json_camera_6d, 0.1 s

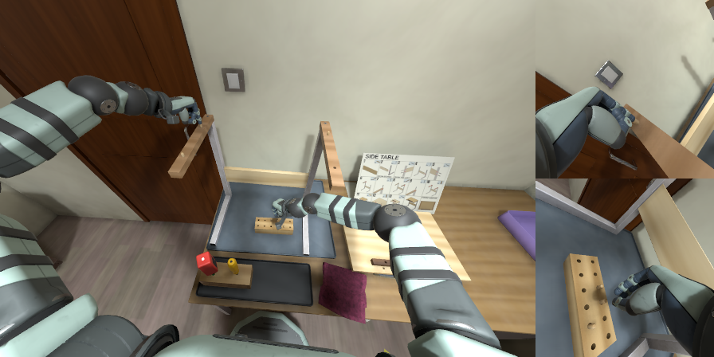R 47 165 814, 0 66 75, -54 -63 56, 2, tips 12 32 104, 19 47 106, 6 46 105, -9 34 55. L -226 -186 585, 22 42 88, -36 87 -33, 0, tips 18 -37 67, 14 -40 105, 5 -36 62, -8 -34 55. Base. Head 6 48. Camera 822, 0 -67 -74
{"right": {"position": [0.047, 0.165, 0.814], "rotation": [-0.844, 0.403, -0.354, -0.537, -0.629, 0.562], "gripper": 0.002, "thumb": [0.012, 0.032, 0.104], "index": [0.019, 0.047, 0.106], "middle": [0.006, 0.046, 0.105], "ring": [-0.009, 0.034, 0.055]}, "left": {"position": [-0.226, -0.186, 0.585], "rotation": [0.906, 0.243, -0.346, -0.360, 0.872, -0.331], "gripper": 0.000, "thumb": [0.018, -0.037, 0.067], "index": [0.014, -0.040, 0.105], "middle": [0.005, -0.036, 0.062], "ring": [-0.008, -0.034, 0.055]}, "base": [0.000, 0.000, 0.000], "head": [0.097, 0.835]}

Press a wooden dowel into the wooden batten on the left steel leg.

{"right": {"position": [0.047, 0.165, 0.814], "rotation": [-0.844, 0.403, -0.354, -0.536, -0.629, 0.562], "gripper": 0.002, "thumb": [0.012, 0.032, 0.104], "index": [0.019, 0.047, 0.106], "middle": [0.006, 0.047, 0.105], "ring": [-0.009, 0.034, 0.055]}, "left": {"position": [-0.226, -0.182, 0.590], "rotation": [0.906, 0.243, -0.345, -0.360, 0.872, -0.331], "gripper": 0.000, "thumb": [0.018, -0.037, 0.067], "index": [0.014, -0.040, 0.105], "middle": [0.005, -0.036, 0.062], "ring": [-0.008, -0.034, 0.055]}, "base": [0.000, 0.000, 0.000], "head": [0.097, 0.835]}
